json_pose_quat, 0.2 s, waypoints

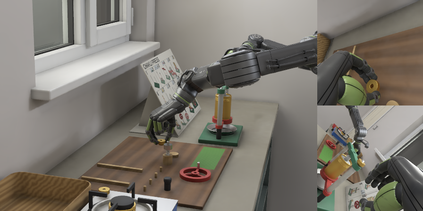R 553 -132 208, 11 59 -80, -15 80 58, 30, tips 15 25 124, 21 69 125, 4 70 125, -12 70 122, -28 72 109. L 514 400 72, 0 0 -100, -64 -76 0, 20, tips 15 -29 124, 24 -62 125, 7 -65 125, -10 -40 60, -21 -39 54. Base. Camera -394 1657 588, 57 -78 -25, -80 -60 2
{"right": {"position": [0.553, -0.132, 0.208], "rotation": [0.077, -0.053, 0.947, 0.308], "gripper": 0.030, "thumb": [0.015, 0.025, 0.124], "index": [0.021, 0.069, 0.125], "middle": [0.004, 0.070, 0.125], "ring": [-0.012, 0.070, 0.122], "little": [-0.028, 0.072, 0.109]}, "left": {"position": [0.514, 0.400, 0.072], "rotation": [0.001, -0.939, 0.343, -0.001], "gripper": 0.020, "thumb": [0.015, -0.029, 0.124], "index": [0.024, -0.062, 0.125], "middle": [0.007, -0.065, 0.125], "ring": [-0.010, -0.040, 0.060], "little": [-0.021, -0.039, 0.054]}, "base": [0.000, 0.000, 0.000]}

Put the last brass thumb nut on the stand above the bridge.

{"right": {"position": [0.553, -0.132, 0.207], "rotation": [0.077, -0.053, 0.946, 0.309], "index": [0.021, 0.070, 0.125]}, "left": {"position": [0.502, 0.354, 0.106], "rotation": [0.001, -0.951, 0.308, -0.001], "gripper": 0.005, "thumb": [0.016, -0.039, 0.122], "index": [0.023, -0.055, 0.123], "middle": [0.006, -0.060, 0.123], "ring": [-0.010, -0.040, 0.058], "little": [-0.021, -0.041, 0.052]}}
